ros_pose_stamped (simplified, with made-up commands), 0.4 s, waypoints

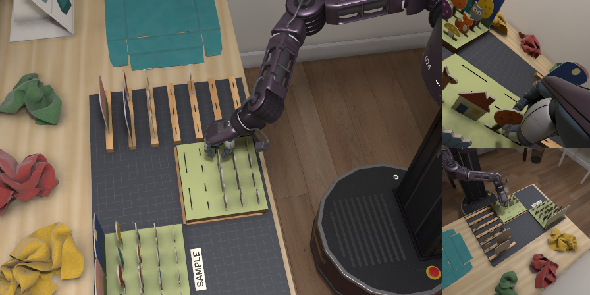R 617 16 79, 6 0 -100, 99 -16 5, 7, tips 13 25 105, 13 53 105, 5 37 62, -9 34 54, -18 33 49. Base. Camera 727 744 1206, -9 -55 -83, -99 16 0
pose: {position: {x: 0.6169, y: 0.0165, z: 0.0787}, orientation: {x: 0.760, y: 0.649, z: 0.023, w: 0.016}}
gripper: {position: 0.0070}
thumb: {thumb_x: 0.0128, thumb_y: 0.0253, thumb_z: 0.1047}
index: {index_x: 0.0133, index_y: 0.0532, index_z: 0.1054}
middle: {middle_x: 0.0054, middle_y: 0.0366, middle_z: 0.0616}
ring: {ring_x: -0.0086, ring_y: 0.0337, ring_z: 0.0541}
little: {little_x: -0.0180, little_y: 0.0327, little_z: 0.0487}
base: {forward: 0.0000, left: 0.0000, turn_left: 0.000}

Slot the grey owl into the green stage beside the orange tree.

pose: {position: {x: 0.6171, y: 0.0163, z: 0.0851}, orientation: {x: 0.760, y: 0.649, z: 0.023, w: 0.016}}
gripper: {position: 0.0068}
thumb: {thumb_x: 0.0128, thumb_y: 0.0254, thumb_z: 0.1049}
index: {index_x: 0.0132, index_y: 0.0541, index_z: 0.1052}
middle: {middle_x: 0.0054, middle_y: 0.0369, middle_z: 0.0623}
ring: {ring_x: -0.0086, ring_y: 0.0338, ring_z: 0.0550}
little: {little_x: -0.0180, little_y: 0.0327, little_z: 0.0497}
base: {forward: 0.0001, left: -0.0001, turn_left: 0.000}
